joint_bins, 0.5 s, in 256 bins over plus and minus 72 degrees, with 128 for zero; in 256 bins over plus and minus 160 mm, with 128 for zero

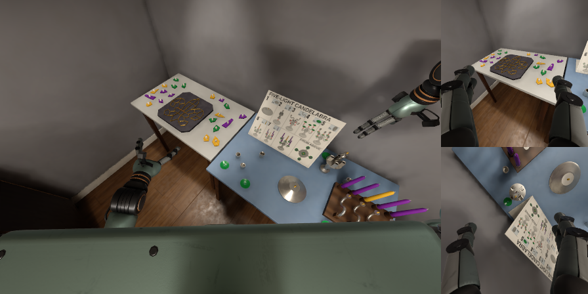R joints 26 65 84 58 -108 -114, 471 -604 1137, 9 -8 -99, -28 95 -10, 126, tips 0 -75 146, 12 74 147, -12 74 147. L joints -36 13 136 0 -24 91, 451 243 1062, 97 -8 -25, -12 -98 -17, 126, tips 0 75 145, 12 -74 147, -12 -74 147. Torso joints 819. Base. Camera 121 -3 1567, 54 -1 -84, -2 -100 0

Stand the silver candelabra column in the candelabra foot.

121 117 112 120 138 128 192 128 142 128 128 111 128 128 111 128 128 128 128 128 128 128 255 128 128 128 128 128 128 128 128 128 128 128 128 128
